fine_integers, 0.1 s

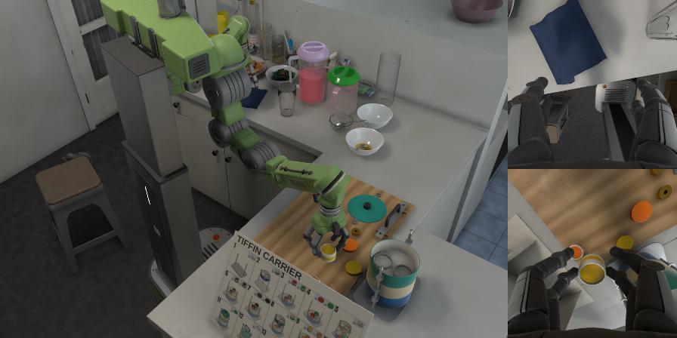R 86 -643 155, -1 1 -100, 95 -31 -1, 52, tips 19 -34 147, 18 34 146, -18 28 149, -18 -30 149. L 459 263 151, 0 0 -100, 0 -100 0, 126, tips 18 74 147, 18 -74 147, -18 -74 147, -18 74 147. Base. Camera -592 -1260 1253, 44 61 -66, 79 -61 -5
8604,-64257,15461,-25324,-18415,27,5189,1854,-3414,14650,1842,3375,14639,-1842,2831,14888,-1842,-3026,14933,45930,26308,15109,-31402,7,-3,12610,1842,7401,14657,1842,-7408,14653,-1842,-7408,14653,-1842,7408,14653,0,0,0

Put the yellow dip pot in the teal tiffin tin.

11834,-68546,18803,-24151,-20060,25,5251,1854,-3435,14653,1842,3428,14710,-1842,2427,14827,-1842,-2617,14880,45933,26283,15116,-31406,6,4,12610,1842,7400,14657,1842,-7408,14653,-1842,-7408,14653,-1842,7408,14654,18,6,2
